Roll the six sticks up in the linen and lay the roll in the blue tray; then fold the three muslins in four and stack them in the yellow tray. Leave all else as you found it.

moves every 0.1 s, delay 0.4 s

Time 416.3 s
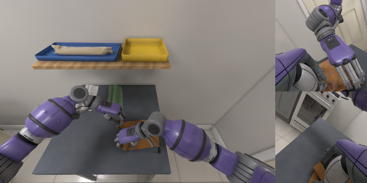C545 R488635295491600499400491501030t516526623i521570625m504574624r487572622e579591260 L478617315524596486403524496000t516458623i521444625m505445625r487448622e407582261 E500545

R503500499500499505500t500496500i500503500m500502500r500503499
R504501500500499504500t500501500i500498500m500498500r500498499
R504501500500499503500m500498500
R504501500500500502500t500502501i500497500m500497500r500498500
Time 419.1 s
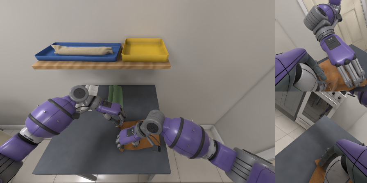C545 R490635295498600500400498497044t515516624i521577625m504574625r488574622e579590263 L478617315524596486403524496000t516458623i521444625m505445625r487448622e407582261 E500545

R498501500t500497500r500504500
R498501500t500497500m500505500
R498501500t500499500
R498501500500501499500t500505500i499498500m500499500r500495500
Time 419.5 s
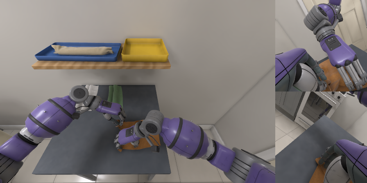C545 R489635295498600500400498497054t515511624i521581625m504579625r488579622e578591263 L478617315524596486403524496000t516458623i521444625m505445625r487448622e407582261 E500545

Rt501513499i499493500m500495500
R500501500500500500500t501520498i499489500m500493500
Rt501518497i500489499m500493499r500497500
Rt500509499m500493500r500495500
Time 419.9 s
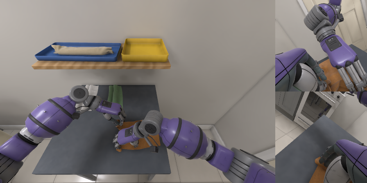C545 R488635295499600500400499498061t515508624i521584625m504584625r488582621e578591263 L478618315524596486403524496000t516458623i521444625m505445625r487448622e407582261 E500545

R500501501t500501500i500496500m500494500r500493500
Rt499497501r500493500
Rt499497501r500495500
Rt500497501m500498500r500497500
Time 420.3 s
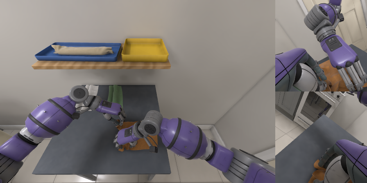C545 R488635295499600500400499499031t516529622i521573625m504575624r488576622e577591263 L478617315524596486403524496000t516458623i521444625m505445625r487448622e407582261 E500545

Rr500498500
Rt500498501r500498500
hold
Ri500501501m500500501
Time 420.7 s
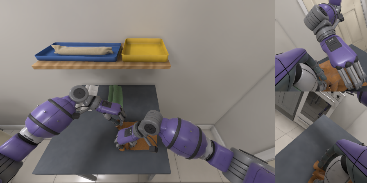C545 R488635295499600500400499499029t515526623i521570625m504570624r488568622e577591263 L478617315524596486403524496000t516458623i521444625m505445625r487448622e407582261 E500545

R500501500t500495501i500504501m500503501r500504500
R499501500t500496500i500503500r500506500
R498501500t500490500i500509500m500510500r500511500
R497501500t500497500i501502500m500503500r500505500
R496501499500501499500t500493500i501506500m500508500r500507500
R496501499m500504500r500503500
R496501499t500491500i500510500m500511500r500508500
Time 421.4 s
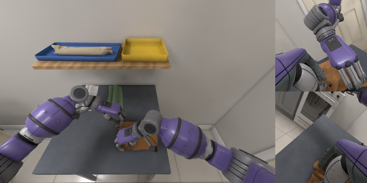C545 R488635295499600500400499499034t515522624i521572625m504571625r488569622e577591263 L478617315524596486403524496000t516458623i521444625m505445625r487448622e407582261 E500545

R497501500t500498500i500505500m500506500r500503500
R497501500500501500500t500495500i500509500m500510500r500507500
R497501500t500498500r500504500
R497501500t500493500i500511499m499511500r500508500
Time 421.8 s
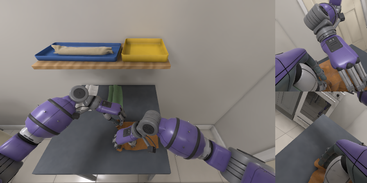C545 R486635295500600500400500500049t515515624i521578625m504579625r488578622e576591263 L478617315524596486403524496000t516458623i521444625m505445625r487448622e407582261 E500545

R497501500t500496500i499506500m499506501r500503500
R497501500t500492500i499504500m500507500r500506500
R497501500t500493500i500499501
Rt500491500i500500501m500505500r500505500
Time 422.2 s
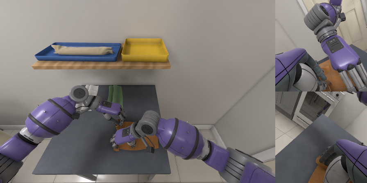C545 R485635295499600500400499500062t515510624i521587625m504587625r488584622e575592264 L478617315524596486403524496000t516458623i521444625m505445625r487448622e407582261 E500545

R497500500t500491499i500502500m500505500r500505500
R497500500
R497500500t500497500i500504500m500504500r500504500
R498500500500501500500t500501500i500502500m500502500
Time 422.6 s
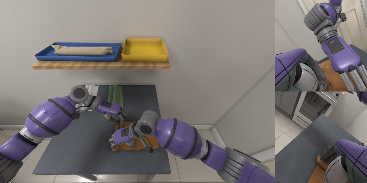C545 R484636295500600500400500501079t515502625i521594625m504597625r488592622e574592264 L478617315524596486403524496000t516458623i521444625m505445625r487448622e407582261 E500545

R498500500t500500501i500503500m500502500r500503500
R497500500m500499500
R497500500t500498500i500503500m500500501r500504500
R498500500i500502500
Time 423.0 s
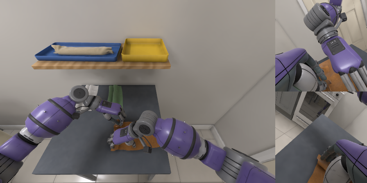C545 R483636295500600500400500501091t515493624i521597625m504602625r487597622e573592264 L478617315524596486403524496000t516458623i521444625m505445625r487448622e407582261 E500545

R498501500t500497499i500503499m500502500r500504500
R497501500
Rt500497499i500503499m501502499r500502500
R498500500m501502500
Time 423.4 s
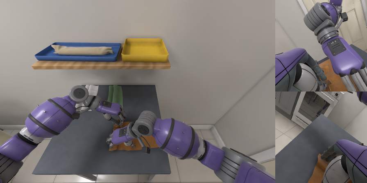C545 R482636295500600500400500501094t515493625i521600625m504603625r487600622e572592264 L478617315524596486403524496000t516458623i521444625m505445625r487448622e407582261 E500545

Ri500501500
R499500500
hold
Rm499499500
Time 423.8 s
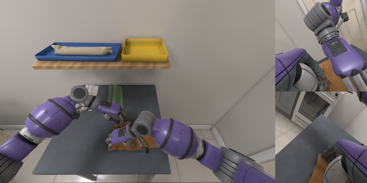C545 R481636295499600500400499501096t515490624i521604624m504604625r487605622e571593264 L478618315524596486403524496000t516458623i521444625m505445625r487448622e407582261 E500545

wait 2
R500498500
R500495500
R500491500
R501489500t500502501i500498501m500498500r500499500
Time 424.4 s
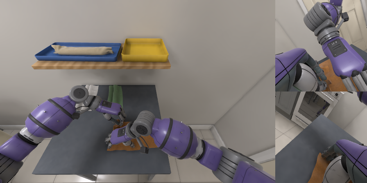C545 R481636295499600500400499501096t515489623i521605624m504605625r487605622e571593265 L478617315524596486403524496000t516458623i521444625m505445625r487448622e407582261 E500545

R504488501
R508489503t500506501i500494501m500497500r500498500
R514489505i500495500m500495500r500496500
R519490506t500505500i500495499m500494500r500493500
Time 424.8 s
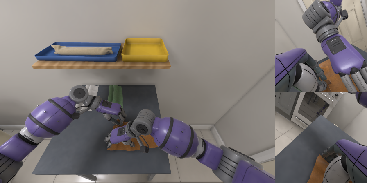C545 R481634295499600500400500502096t515489623i521605624m504605625r487605622e571592265 L478617315524596486403524496000t516458623i521444625m505445625r487448622e407582261 E500545

R523491507t500503500i500496498m500494500r500491500
R523491507500499499500t500505500i500495498m500494500r500494500
R523492508t500507499m500494500r500496500
R521494509t500508499i500494500m500495500r500496500
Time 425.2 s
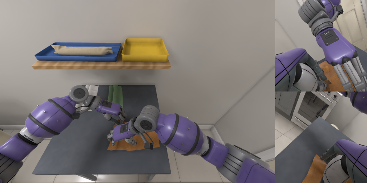C545 R484629296499600500400499501091t515493624i521597627m504601625r487602622e574590266 L478617315524596486403524496000t516458623i521444625m505445625r487448622e407582261 E500545

R520496511t500504499i500494500m500495500r500496500
R518499512t500505500i500494500m500495500r500493500
R517500513t500505500i500495500m500495500r500496500
R517500514t500506500i500494500m500495500r500494500
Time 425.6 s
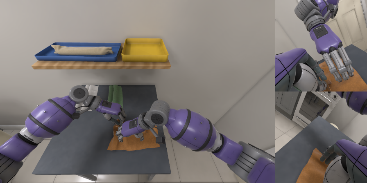C545 R495625299500600500400500501075t515502624i521591625m504592625r487593622e581587266 L478618315524596486403524496000t516458623i521444625m505445625r487448622e407582261 E500545

R518501514t500505500i500495500m500495500
R518501513t500505500i500495500m500495500r500495500
R517500513t500504500i500496500m500495500r500495500
R516500512t500504500i500495500m500495500r500495500
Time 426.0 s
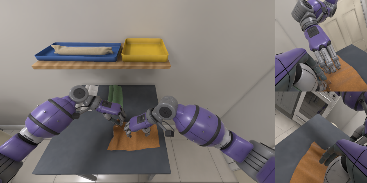C545 R501624303500600500400500501063t515507624i521584625m504587625r487587622e586584266 L478618315524596486403524496000t516458623i521444625m505445625r487448622e407582261 E500545

R514500511t500504500m500495500r500495500
R509500507t500504500m500495500r500495500
R505500504t500501500m501500500
Rt500506500i500496500m500499500
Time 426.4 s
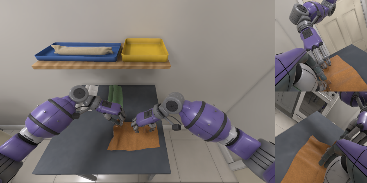C545 R510624310500600500400500501049t515514624i521577625m504580625r488580622e589582266 L478617315524596486403524496000t516458623i521444625m505445625r487448622e407582261 E500545

Rt500502500i501500500m500499500
Rt500505500i500498500m500497500
Rt500500501i500501500r500499500
R499503501t500503500i500498500m500499500
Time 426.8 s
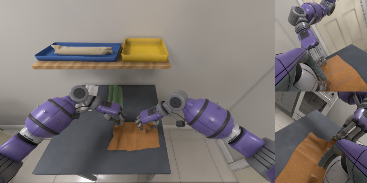C545 R513624312500600500400500501042t515518624i521574625m504576625r488575622e591580266 L478618315524596486403524496000t516458623i521444625m505445625r487448622e407582261 E500545

R497507502t500501500i500499500m500498500r500497500
R496511504t500505499i500498500m500499500
R496513505t500501500m500498500r500498500
R496514504t500503499m500499500
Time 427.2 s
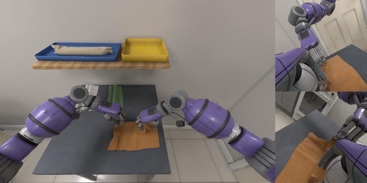C545 R513624312500600500400500501036t515522624i521572625m504573625r488575622e591580266 L478618315524596486403524496000t516458623i521444625m505445625r487448622e407582261 E500545

R497514502t500507499i500496500m500498500
R499513501t500499500i500500501m500499500
R500512501i500501500
R500509500t500495501
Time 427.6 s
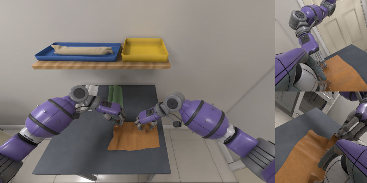C545 R511629314500600500400500501032t515524624i521570625m504572625r488572622e589582266 L478618315524596486403524496000t516458623i521444625m505445625r487448622e407582261 E500545

R500506500
R500503500
R500502500
Re502498502
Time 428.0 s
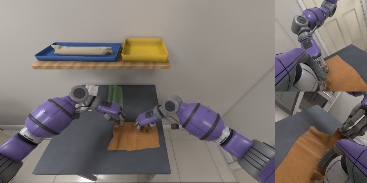C545 R511634315500600500400500501030t515526624i521570626m504570625r488571622e587583266 L478617315524596486403524496000t516458623i521444625m505445625r487448622e407582261 E500545

hold
hold
Rt500502500i500498500m500498500r500497500
Rt500506499m500499500r500494500
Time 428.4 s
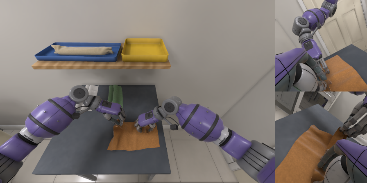C545 R511635315500600500400500501032t515523625i521570625m504570625r488571622e587584266 L478617315524596486403524496000t516458623i521444625m505445625r487448622e407582261 E500545

Rt501512497i500495499m500497499
Rt502518495i500492498m500496499r500496500
Rm500496499
Ri500495499m500497499r500498500
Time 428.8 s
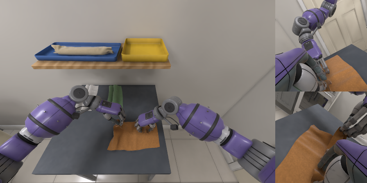C545 R511635314500600500400500501031t515524625i521570625m504570625r488571622e587583266 L478617315524596486403524496000t516458623i521444625m505445625r487448622e407582261 E500545

Rt500504500i500496500m500497500r500498500
R501500500i500497500r500498500
Rt500503500i500497500m500497500r500497500
Rt500504499i500496499m500496499r500496500
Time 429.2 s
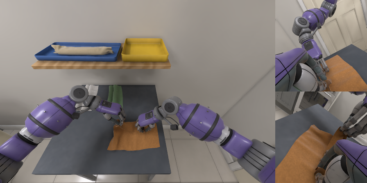C545 R511635314500600500400500501007t517542620i521562623m504565624r488565622e587583266 L478617315524596486403524496000t516458623i521444625m505445625r487448622e407582261 E500545

hold
Rt500504499i500496499m500497500r500497500
Ri500495499
Rt500505499m500498500
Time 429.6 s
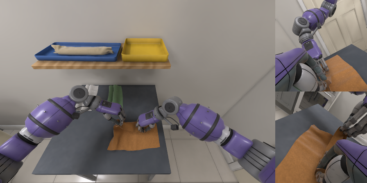C545 R511635314500600500400500501001t517544620i521559624m504562624r488562622e587583266 L478617315524596486403524496000t516458623i521444625m505445625r487448622e407582261 E500545

Rt500505498i499494498r500498500
R501500500t500506498m500498500
hold
Ri500493498
Rt501506498m500498499r500499500
hold
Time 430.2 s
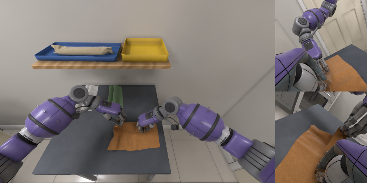C545 R511635314500600500400500501000t517545621i521558624m504558624r488558622e587583266 L478617315524596486403524496000t516458623i521444625m505445625r487448622e407582261 E500545

Rt500507497m500498499
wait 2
R501495499499500501500 L500501499500500501500
R502490498498500502500 L499501498501500502500
R504485498497500503500 L499501496502501503500
R505482497497500503500 L500502495502501503500
R506480496496500503500 L500503494501500503500
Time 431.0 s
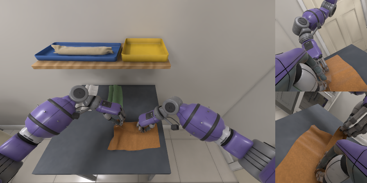C545 R511635314500600500400500501000t516545621i521558624m504558624r488556622e587583266 L478617315524596486403524496000t516458623i521444625m505445625r487448622e407582261 E500545

R506482495497500504500 L500503493501500504500
R505487492498500503500 L500505489502501504500
R503494487 L501506485502501504500
R502497485499500500500 L500508483502500504500e491498490
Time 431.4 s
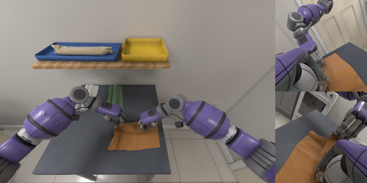C545 R513629313496600496400496501000t516545621i521558624m504557624r488556622e590581266 L478618313520597488402520498000t516458623i521444625m505445625r487448622e406582260 E500545

R502499485 L500508482502500503500
R501502485 L501509482502501504500
R501505485501500499500 L501511483502501504500
R500509485501499498500 L501513484502500504500
